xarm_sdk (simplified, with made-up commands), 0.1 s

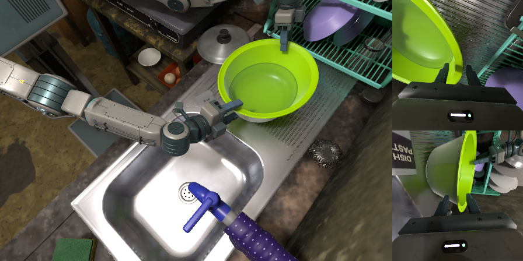R 796 241 1016, 21 92 -32, -4 33 94, 42. L 769 548 1019, 29 -9 -95, -23 96 -16, 42. Camera 969 -55 1593, -34 27 -90, 74 66 -8
right.set_servo_cartesian([796.2, 241.0, 1015.7, 108.6, 6.3, 169.2])
right.set_gripper_position(321)
left.set_servo_cartesian([769.2, 547.6, 1019.4, -170.7, 14.9, -164.3])
left.set_gripper_position(322)

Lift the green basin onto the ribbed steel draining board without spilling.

right.set_servo_cartesian([788.2, 210.4, 1032.7, 108.5, 6.3, 169.1])
left.set_servo_cartesian([761.6, 545.8, 1062.4, -170.7, 14.9, -164.3])
